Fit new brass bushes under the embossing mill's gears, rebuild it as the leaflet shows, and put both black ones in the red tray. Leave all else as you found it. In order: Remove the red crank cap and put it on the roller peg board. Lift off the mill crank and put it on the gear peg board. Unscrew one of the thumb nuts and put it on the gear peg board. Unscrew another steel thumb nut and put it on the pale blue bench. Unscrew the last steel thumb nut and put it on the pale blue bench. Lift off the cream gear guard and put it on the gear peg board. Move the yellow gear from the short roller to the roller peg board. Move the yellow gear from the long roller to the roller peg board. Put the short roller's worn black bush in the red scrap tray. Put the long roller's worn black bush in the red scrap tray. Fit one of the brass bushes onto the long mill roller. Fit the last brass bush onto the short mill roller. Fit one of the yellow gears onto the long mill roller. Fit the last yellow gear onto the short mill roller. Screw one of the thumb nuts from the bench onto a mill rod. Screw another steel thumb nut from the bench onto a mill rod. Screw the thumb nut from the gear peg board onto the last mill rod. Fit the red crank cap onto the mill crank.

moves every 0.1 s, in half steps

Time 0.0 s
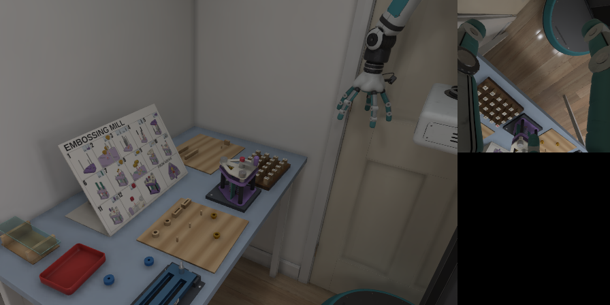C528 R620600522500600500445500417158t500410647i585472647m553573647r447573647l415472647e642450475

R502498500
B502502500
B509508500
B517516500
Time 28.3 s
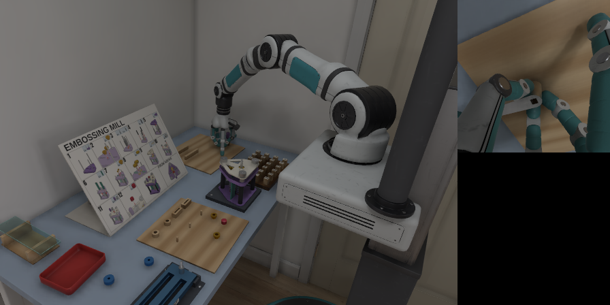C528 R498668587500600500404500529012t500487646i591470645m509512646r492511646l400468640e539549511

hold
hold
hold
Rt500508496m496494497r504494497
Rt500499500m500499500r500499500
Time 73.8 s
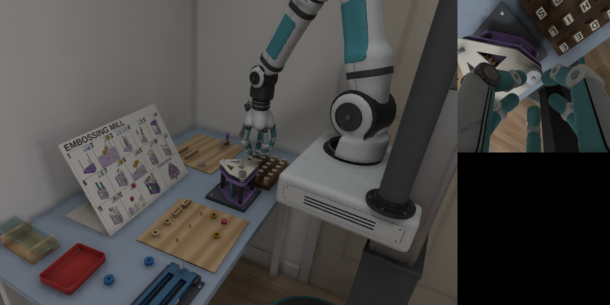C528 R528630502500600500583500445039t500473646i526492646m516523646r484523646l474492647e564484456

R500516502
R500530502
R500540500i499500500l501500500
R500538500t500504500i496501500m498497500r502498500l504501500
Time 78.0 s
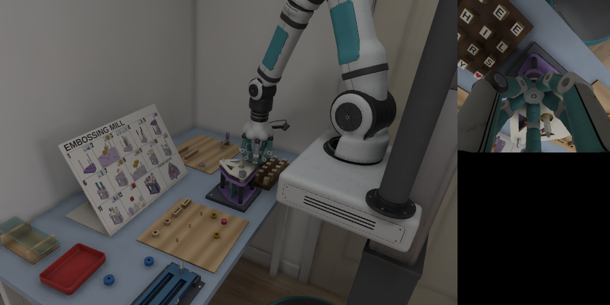C528 R528639502500600500442500419020t500482646i517495647m510515646r488515646l483494647e558487464

R500498498500398500500r508490494l517508490
R500498498500398500500
R501498498500398500500t500509495i487504493m492490493r506492495l514507492
R501498498500414500500t500503499i495502498m497496498r502497499l506502498
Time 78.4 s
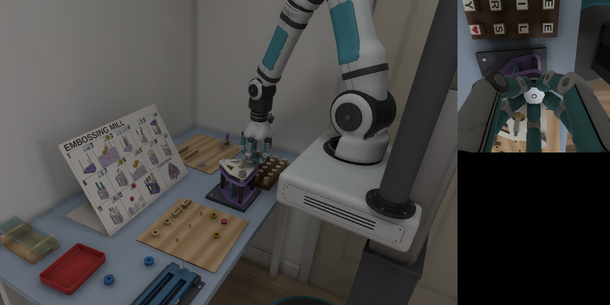C528 R527639502500600500516500401021t500483646i517495647m511515646r489516646l483495647e558487464

R501498498498440500500t500499500i501500500m499500500r499500500l500499500
R501498498498486500500m501500500l500499500
R502500500500532500500t500499499m500500499r499501499l499500499
R502500500500570500500i500500499m500501499l499500499
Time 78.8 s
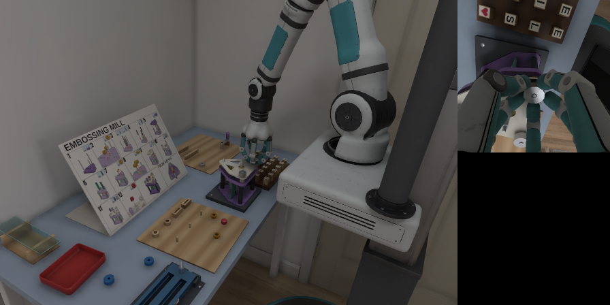C528 R527639502500600500534500406024t500481647i519494647m512516647r488516646l481494648e558487464

R502500500500594500500t500498500i502499500m501502500r498502500l497499500
R502498500500604500500t500494500i506498499m503504499r497504500l494498499
R502498500500604500500m503503500r498504501l496499500
R502498500500604500500t500497500i503499500m502502500r499502501l497499500
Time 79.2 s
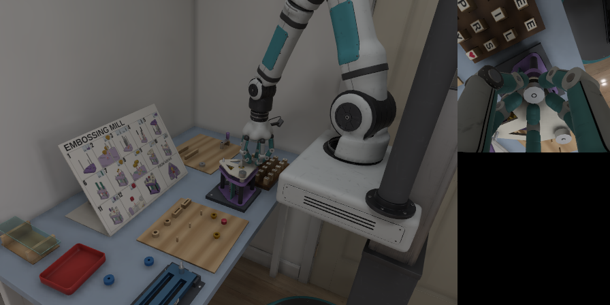C528 R527639502500600500456500410032t500476646i523492646m514520646r485520646l477493646e558487464

R502500500500606500500
R502500500500606500500
R502498500500604500500
R502498500500604500500
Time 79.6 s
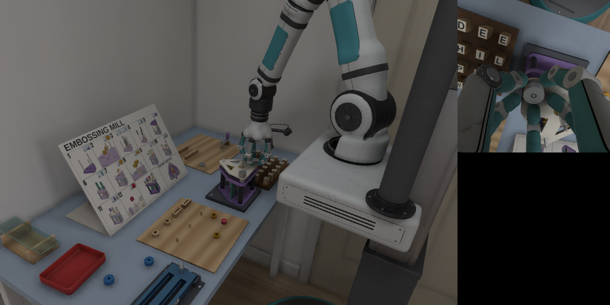C528 R527639502500600500409500459034t500475646i524492647m515520646r485520647l476492647e558487464

R502498500500606500500
R502498500500606500500
R500498500500604500500
R502500500500604500500
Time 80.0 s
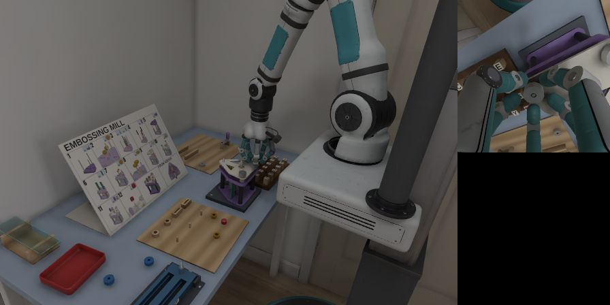C528 R527639502500600500411500546034t500475646i524492647m515520646r485520647l476492647e558487464

R502500500500604500500
R502498500500606500500
R502498500500606500500
R502498500500604500500
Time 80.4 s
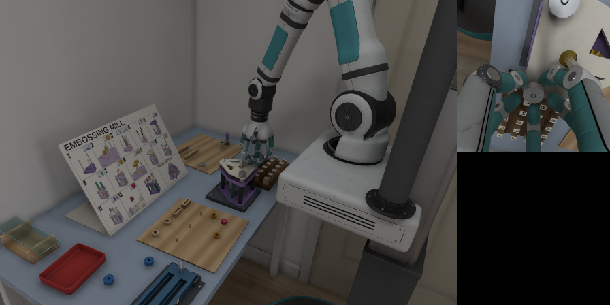C528 R527639502500600500471500596034t500475646i524492647m515520646r485520647l476492647e558487464

R502500500500604500500
R502500501500606500500
R502498501500606502500
R502498500500604502500
